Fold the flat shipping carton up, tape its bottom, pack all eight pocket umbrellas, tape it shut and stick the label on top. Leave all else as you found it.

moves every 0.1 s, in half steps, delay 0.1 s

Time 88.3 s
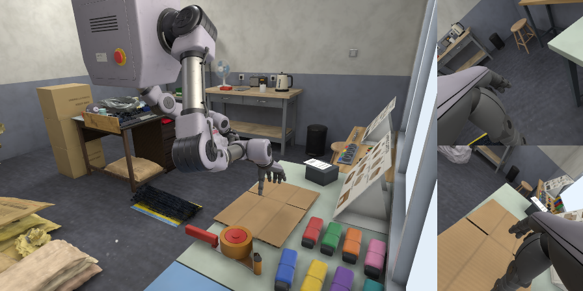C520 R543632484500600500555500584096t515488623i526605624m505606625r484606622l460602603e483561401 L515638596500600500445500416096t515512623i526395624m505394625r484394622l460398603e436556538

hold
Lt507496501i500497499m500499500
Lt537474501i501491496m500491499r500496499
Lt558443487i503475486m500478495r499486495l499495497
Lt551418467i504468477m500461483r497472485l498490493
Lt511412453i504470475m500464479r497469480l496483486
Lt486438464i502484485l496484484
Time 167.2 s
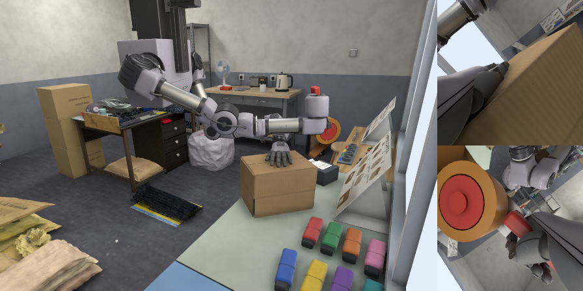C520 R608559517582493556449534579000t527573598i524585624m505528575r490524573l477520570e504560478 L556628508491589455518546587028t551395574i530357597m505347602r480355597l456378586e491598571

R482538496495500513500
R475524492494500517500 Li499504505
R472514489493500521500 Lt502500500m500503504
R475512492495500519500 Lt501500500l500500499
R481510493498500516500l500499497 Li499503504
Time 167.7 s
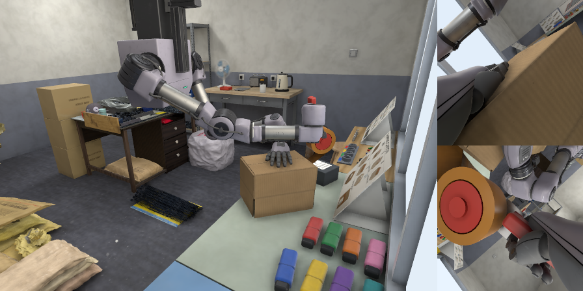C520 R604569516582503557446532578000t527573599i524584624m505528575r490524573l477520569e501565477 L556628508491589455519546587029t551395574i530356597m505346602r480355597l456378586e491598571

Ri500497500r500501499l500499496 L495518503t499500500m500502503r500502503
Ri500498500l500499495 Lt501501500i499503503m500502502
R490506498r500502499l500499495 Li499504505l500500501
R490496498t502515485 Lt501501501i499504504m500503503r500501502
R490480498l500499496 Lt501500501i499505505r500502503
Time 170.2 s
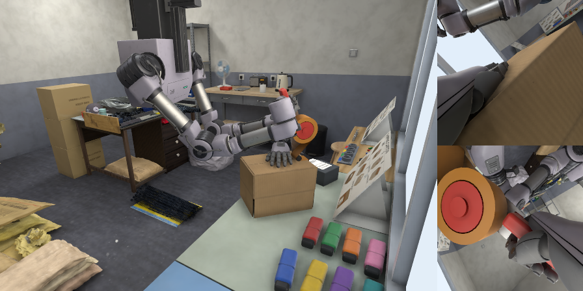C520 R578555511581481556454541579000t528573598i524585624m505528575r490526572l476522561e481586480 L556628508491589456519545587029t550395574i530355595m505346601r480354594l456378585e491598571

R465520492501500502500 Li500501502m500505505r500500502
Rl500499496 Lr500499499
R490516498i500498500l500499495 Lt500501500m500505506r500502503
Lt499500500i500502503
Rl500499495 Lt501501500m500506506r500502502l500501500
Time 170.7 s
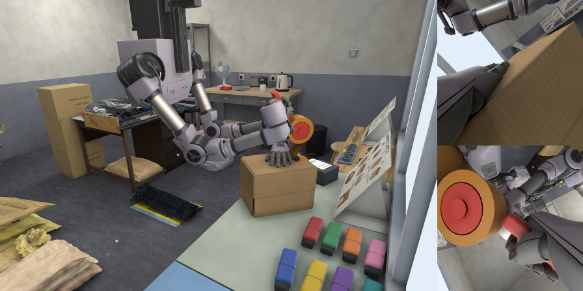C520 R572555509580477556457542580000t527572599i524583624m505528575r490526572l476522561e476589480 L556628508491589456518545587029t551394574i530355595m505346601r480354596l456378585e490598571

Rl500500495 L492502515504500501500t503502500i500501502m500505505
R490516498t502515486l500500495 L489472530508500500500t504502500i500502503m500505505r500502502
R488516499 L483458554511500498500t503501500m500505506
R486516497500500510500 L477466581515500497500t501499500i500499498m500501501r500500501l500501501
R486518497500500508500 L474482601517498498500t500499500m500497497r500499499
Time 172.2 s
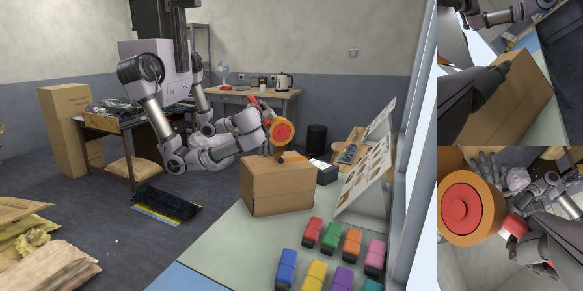C520 R548556505577469556461545580000t527572599i524584624m505528575r490526572l476523558e457599478 L549625539494595470519530593032t556396574i530356596m505344599r480354596l456378586e483601597

R415526484503500505500 Li500501501m500504505r500501500
R417526485503500505500 Li500501500m500505505r500502503
R420526483504500507500 Li500502501m500504505
R418524483504500507500l500499496 Li500501500m500505506
R417524485503498507500 Li500502500r500503503
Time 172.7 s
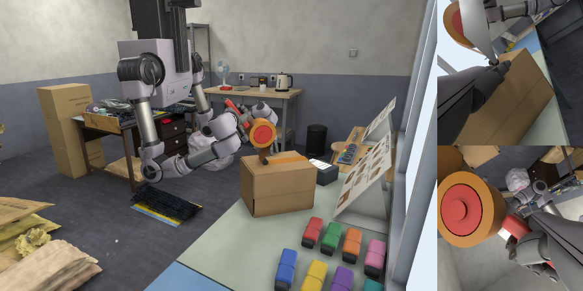C520 R527557501575463555464547581000t527572600i524583624m505528575r490526572l476523558e436603471 L549625539494595470519530593031t555396574i530356596m505345599r480354596l456378586e483602597

R417524485502498509500l500500495 Li500500498m500506506
R418524483504500509500 Li500500497m500506507
R435522487 Li500501498
R466520494 Li500502502
Li500502504m500507508
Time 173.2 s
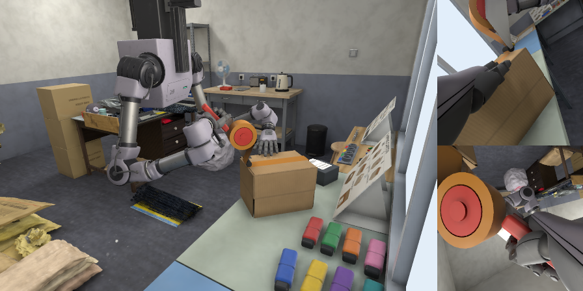C520 R507558497572458555466548581000t527572599i524583624m505528575r490526572l476524557e411599461 L548625539495595470519531593031t555396574i530356593m505345600r480354596l456378586e483602597

Rt501513488l500500495 Li500500503r500504504
Rl500500494 Lm500508509
Rt500513489 Li500501502m500508509r500504504
Ri499495500l500501494 Li500502503m500508509r500504505
R499502498 Lm500508509
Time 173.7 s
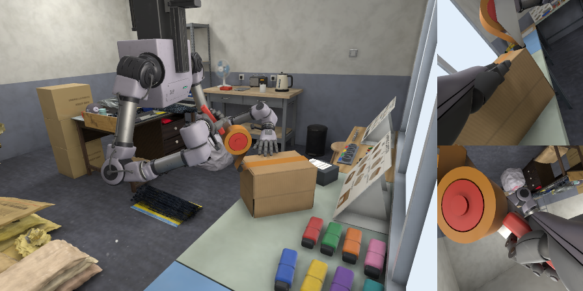C520 R507560497575462555463545581000t528573599i524586624m505528575r490526572l476524557e409599459 L548624539495595470519531593031t555396574i530356596m505345600r480355597l456378586e483602597

hold
Lm500508508
R500500500500500498500 Li500501501m500509509
Lm500508508
R496500499499500498500 Lm500509509
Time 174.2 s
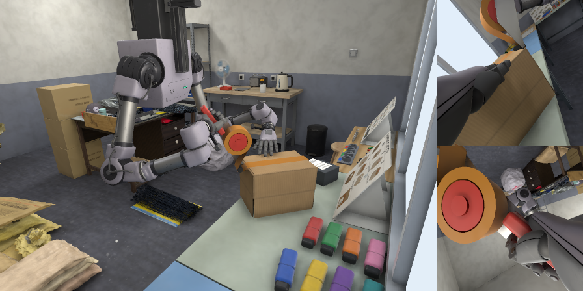C520 R506561497575462555463545581000t528573599i524585623m505529575r490526572l476524557e408598459 L548624539495595470519531593030t555396574i530356596m505346601r480355598l456378586e483602597

R481502492500498490500 Li500502502
R467502484505496481500
R459504480506496477500
R461504483506496477500 Li500502502m500509509
R460508488504496476500 Lr500503503
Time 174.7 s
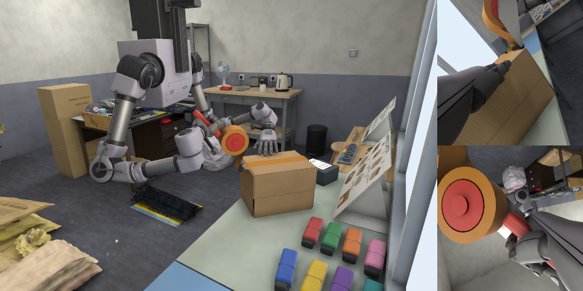C520 R499561493568451555468548582000t528573599i524585623m505529575r490526572l476524557e401595456 L548624539495595469519531593030t555396574i530357597m505346601r480356598l456378586e483601597

R461514493504498476500
R464522496505500479500 Lm500509509
R467528499504500482500 Li500502502
R475534500503500486500 Lm500509510
R486538499503500488500 Li500502503
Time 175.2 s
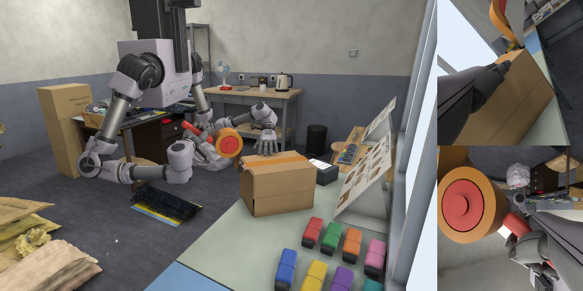C520 R490566492557438554475550583000t528573599i524585623m505529575r490526572l476524557e390591458 L548624539495595469519531593029t555396574i530357597m505346601r480356598l456378586e483602597

R500534498503500486500 Lr500502502
R511524498504498484500
R520518501 Lm500509509
R522514501 Li500501502
R516506502 Li500501501
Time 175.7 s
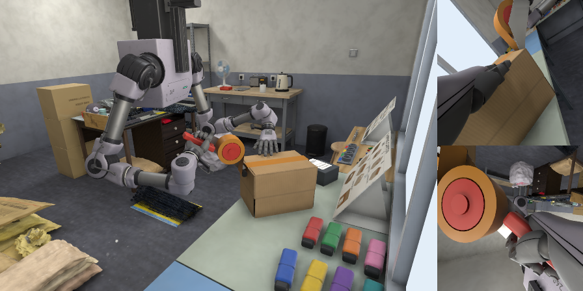C520 R491574491551432553479549584000t528574598i524586623m505529575r490526572l476524558e393594465 L548624539495595469519531593030t555396574i530357597m505346602r480356598l456378586e483601597

R508500502 Lm500510509
Li500501501
Li500501501m500509509
R506494501499500494500 Lm500510510
R519490505498500501500 Li500501500m500509510
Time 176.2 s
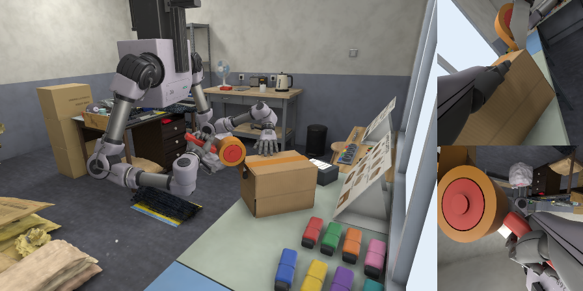C520 R492575491553433553478550584000t528574598i524586623m505529575r490526572l476524558e394595465 L548624539494595469518532593029t555396574i530357598m505347602r480356598l456378586e483601597

R533484508498500510500 Lm500510510
R538482511497500514500 Li500501500m500509510
R540480512495500513500 Li500500499r500501502
R541480510495500513500 Li500500499m500509509
R541480508497500514500 Li500500499r500501501
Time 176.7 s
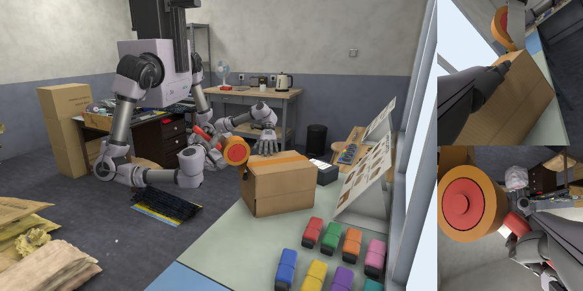C520 R500572493562445556470549582000t528574598i524587623m505529575r490526572l476524558e400597464 L548624539494595469518532593029t555396574i530357598m505347602r480356598l456378586e483601598

R543482510497502514500 Li500500497r500501502
R537482511495502511500 Li500499496
R507486506496500507500 Li500498496r500501501
R476490498500500502500 Li500500497r500502502
R454494493500500500500 Li500502503
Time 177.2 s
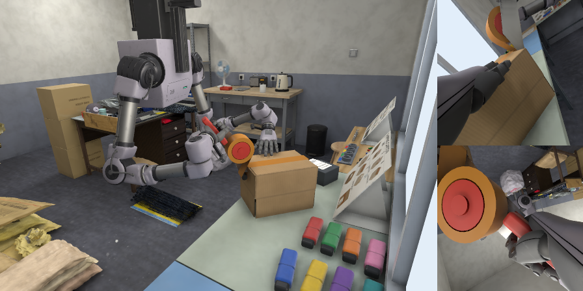C520 R507569495570458558462547580000t528574598i524587623m505529575r490526572l476524557e408599462 L549624539495595469518531593030t555396574i531356594m505346601r480355597l456378586e483602597

R452496495500500502500 Lr500501501
R472496497 Li500501503
R490496500 Li500501502m500511510
hold
hold
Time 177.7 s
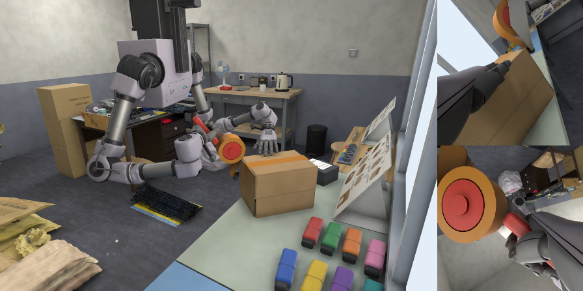C520 R499569494571459558462546580000t528574599i524587623m505529575r490526572l476524557e398594456 L548624539494595469518531593030t555396574i530357596m505346601r480355597l456378586e483601597

R492530490485502501500 L489476502508498500500i500501502m500511511
R486562480471504501500 L484442507508492500500m500511511r500502501
R479582468461504501500 L484432523506484499500i500499500m500509508r500501500
R478586464456502496500 L490438549504476499500m500496496r500499499
R480584462455500491500 L494448568502472500500m500492493
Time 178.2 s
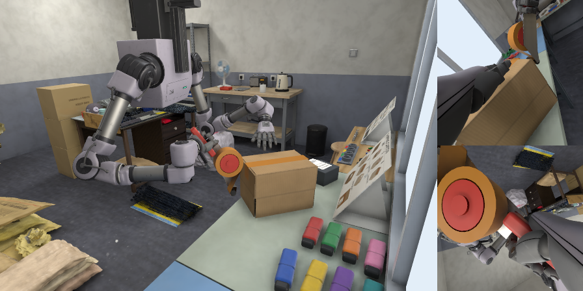C520 R496583489572472564463562569000t528574599i524587623m505529575r490526572l476524557e392589449 L546613543497596472510528595024t555396574i530357597m505358612r480357598l456378586e482601601

R481578460456498488500 L492458570500474500500m500492493
R481576457457498484500 L493474546500484500500m500494495
R482572455458496480500 Lm500496496
R483568451458494480500
R482564453459494480500
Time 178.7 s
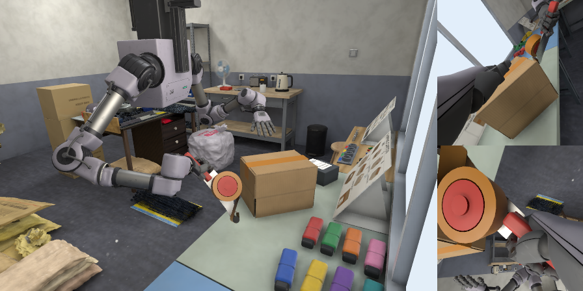C520 R491604478568489573473588539000t528574599i524587623m505529575r490526572l476524557e385577436 L545606554501596473496527596029t555396574i530356597m505347602r480355598l456378586e479593628

R481564457460494478500 L501500502
R480566456458492478500
R478566454459492482500
R476568453459492484500
R468572451456492488500
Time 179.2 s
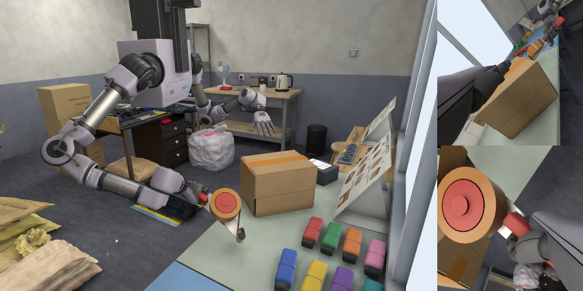C520 R486620468562503579488599507000t528574599i524587623m505529575r490526572l476524557e382570432 L545606555501596473496527596030t555396574i530356597m505346602r480355598l456378586e479593628

R462572452455492489500
R455574448456492494500
R451576447456492496500
R449566453459494499500
R455558463467496500500
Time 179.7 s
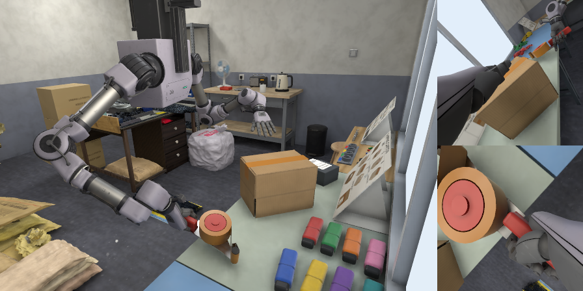C520 R473643453556531577497594465000t528574599i524587623m505529575r490526572l476524557e378565431 L545606555501596473496527596030t555396574i530356597m505346602r480355598l456378586e479593628

R471562477479498501500
R490564491
R501556502
R500542502
R496524501i500497500
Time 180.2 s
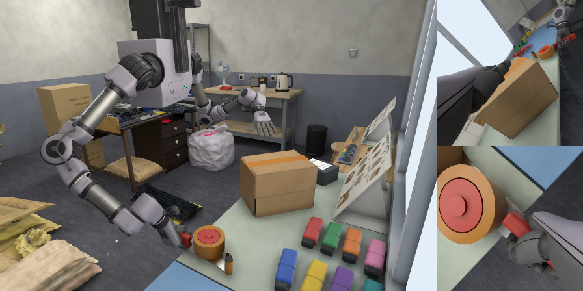C520 R469658449555540573499588452000t528573599i524584624m505528575r490526572l476525558e376571439 L545606555501596473496527596030t555396574i530356597m505346602r480355598l456378586e479593628

Ri500498500
Ri500499500
hold
R495510503511502513500t501511490l500500495
Rt500504497i500499500l500500498
Rt499500500i500499500l500500501
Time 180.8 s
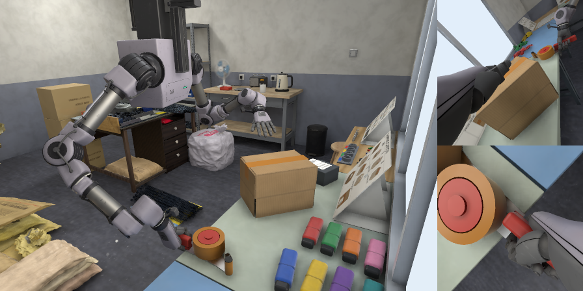C520 R469660449556541572501586450000t528572600i524584623m505528575r490526572l476525558e376573442 L545606554501596473496527596030t555396574i530356597m505346602r480355598l456378586e479593628

Rt500501500i500501500m500501501
Rt500502499r500501501l500501500
Rt500503498i500502500m500502501
Rt497488509i500503501m500509521r500508520l499505520
R497506503t492467518i501507502m500525538r499525538l495527543
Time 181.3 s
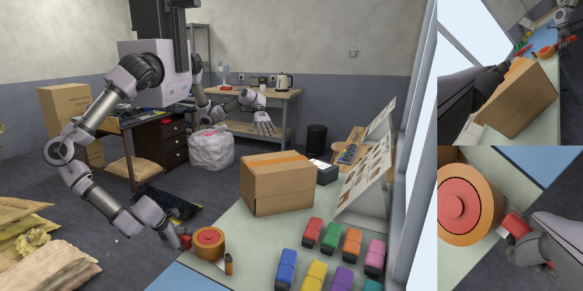C520 R469660449556541572499587451000t527565604i524586623m505530576r490527573l475526561e377573441 L545606554501596473496527596030t555396574i530356597m505346602r480355598l456378586e479593628

Rt488448518i501509501m500531538r497540541l489556544
Rt486446510i500504501m500535526r497538527l488558525
Rt488455500i500500501m500520510r498522511l495524506
Rt497488500i500497500m500518507r499515504l499505500
Rt502507501i500497500m500511504r499511503
